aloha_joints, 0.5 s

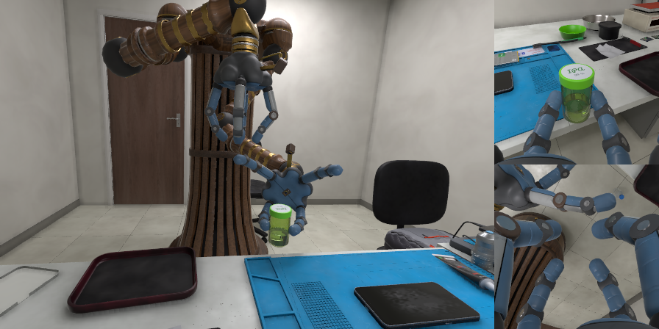R joints 18 68 -72 84 66 -105 161, 729 -2 241, -1 -1 -100, -20 -98 1, 57, tips 0 -38 179, 38 0 179, 0 38 179, -38 0 179. L joints -65 42 107 85 52 -58 30, 837 80 90, 91 -40 -9, -22 -67 71, 162, tips 0 142 158, 140 0 161, 0 -40 189, -40 0 189. Torso joints 371. Camera 1278 -73 271, -97 16 -18, 16 99 6
[-1.137, 0.733, 1.873, 1.481, 0.915, -1.007, 0.523, 0.83, 0.000, 0.142, 0.158, 0.140, 0.000, 0.161, 0.000, -0.040, 0.189, -0.040, 0.000, 0.189, 0.306, 1.187, -1.259, 1.468, 1.146, -1.830, 2.817, 0.29, 0.000, -0.038, 0.179, 0.038, 0.000, 0.179, 0.000, 0.038, 0.179, -0.038, 0.000, 0.179, 0.371]

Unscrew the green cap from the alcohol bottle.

[-1.359, 0.742, 2.064, 1.602, 1.046, -1.023, 0.453, 0.75, 0.000, 0.142, 0.158, 0.140, 0.000, 0.161, -0.006, -0.031, 0.187, -0.031, -0.006, 0.187, 0.149, 1.219, -1.208, 1.237, 1.104, -1.774, 2.906, 0.29, 0.000, -0.038, 0.179, 0.038, 0.000, 0.179, 0.000, 0.038, 0.179, -0.039, 0.000, 0.179, 0.372]
